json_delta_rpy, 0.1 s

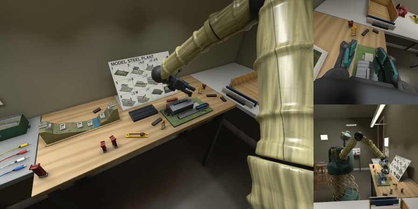R 742 -485 128, 3 -82 -57, -100 -4 1, 56. Base. Head -22 38. Camera 130 -33 573, 73 -30 -61, -38 -93 0

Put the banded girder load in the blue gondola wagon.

{"arm": {"position": {"x": 16.9, "y": 14.1, "z": -7.2}, "rotation": {"roll": -0.5, "pitch": 0.0, "yaw": -0.5}}}
